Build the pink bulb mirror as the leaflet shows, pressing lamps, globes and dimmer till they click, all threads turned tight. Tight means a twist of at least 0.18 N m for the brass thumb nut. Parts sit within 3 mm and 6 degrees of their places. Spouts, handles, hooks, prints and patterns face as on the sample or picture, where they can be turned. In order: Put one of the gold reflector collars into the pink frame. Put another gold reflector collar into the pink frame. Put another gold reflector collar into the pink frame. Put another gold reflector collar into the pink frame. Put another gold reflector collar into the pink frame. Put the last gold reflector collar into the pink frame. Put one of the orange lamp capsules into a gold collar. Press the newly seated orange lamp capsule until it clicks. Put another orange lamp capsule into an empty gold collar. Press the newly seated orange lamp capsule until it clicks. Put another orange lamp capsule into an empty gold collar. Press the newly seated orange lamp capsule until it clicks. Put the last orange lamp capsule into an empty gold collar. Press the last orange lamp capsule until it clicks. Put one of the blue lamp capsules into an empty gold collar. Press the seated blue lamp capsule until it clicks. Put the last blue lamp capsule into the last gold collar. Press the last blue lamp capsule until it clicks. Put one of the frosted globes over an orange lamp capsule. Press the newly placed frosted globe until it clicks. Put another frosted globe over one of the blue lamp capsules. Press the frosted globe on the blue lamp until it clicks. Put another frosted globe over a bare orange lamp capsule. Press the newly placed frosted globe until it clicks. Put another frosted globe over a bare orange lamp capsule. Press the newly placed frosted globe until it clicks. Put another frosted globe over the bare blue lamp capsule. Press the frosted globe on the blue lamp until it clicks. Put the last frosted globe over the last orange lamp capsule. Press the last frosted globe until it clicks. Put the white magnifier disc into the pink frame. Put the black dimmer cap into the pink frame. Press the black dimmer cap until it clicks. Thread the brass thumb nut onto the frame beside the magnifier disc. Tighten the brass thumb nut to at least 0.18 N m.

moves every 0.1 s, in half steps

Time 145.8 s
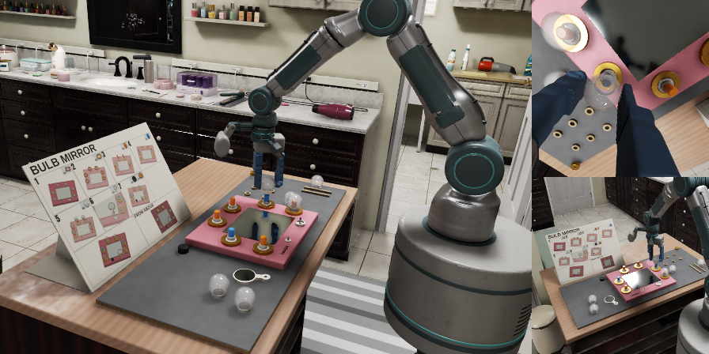C522 R506635552500600500403500477044e572510522

R503520500
R503530500
R503532500
R502526499
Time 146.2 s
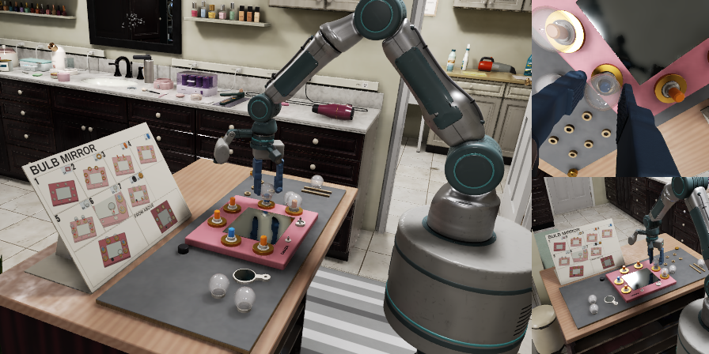C522 R506641552500600500403500477044e570512524

R503518500500500503500
R503514500
R503512500
R502510499
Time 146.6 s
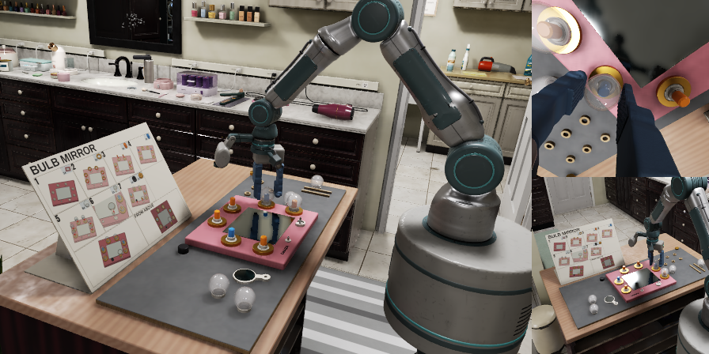C522 R507644552499600500403499477044e569513524

hold
R503502500
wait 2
R503502500500500500510
hold
